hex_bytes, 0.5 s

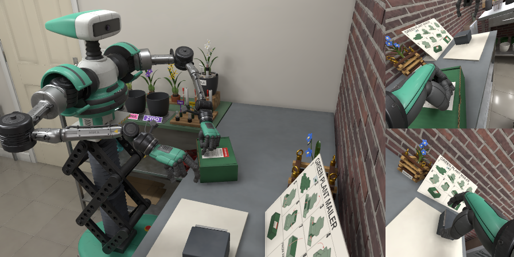R -47 591 823, 31 95 -11, 89 -33 -32, 68, tips 15 5 124, 24 88 126, 6 88 125, -10 40 66, -21 39 59. L 23 711 1170, -19 93 -31, -42 21 88, 0, tips 21 -44 80, 18 -42 122, 6 -43 74, -10 -41 66, -22 -39 60. Base. Camera 1650, -2 45 89, 100 4 0

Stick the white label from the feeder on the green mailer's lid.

8008008008008008004A380080080080080080080080080080080080080080080077C5EE83F800800800FFF80080080080682D7ED800800800800800800800800800800800800
